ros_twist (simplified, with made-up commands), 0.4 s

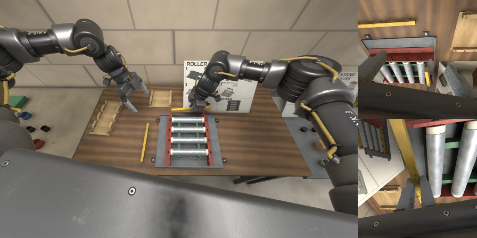R 545 20 117, 7 26 -96, -96 -26 -14, 12. L 481 265 202, -5 -34 -94, 99 -14 0, 110. Base. Head 10 57. Camera 120 13 663, 53 10 -84, 18 -98 0

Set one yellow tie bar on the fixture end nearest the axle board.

right_twist: {linear: {x: 0.008, y: 0.029, z: -0.058}, angular: {x: 0.07, y: 0.01, z: -0.17}}
right_gripper: {position: 0.000}
left_twist: {linear: {x: 0.000, y: 0.000, z: 0.000}, angular: {x: 0.00, y: 0.00, z: 0.00}}
left_gripper: {position: 0.110}
cmd_vel: {linear: {x: 0.000, y: 0.000}, angular: {z: 0.000}}
head: {pan: 0.00, tilt: 0.00}
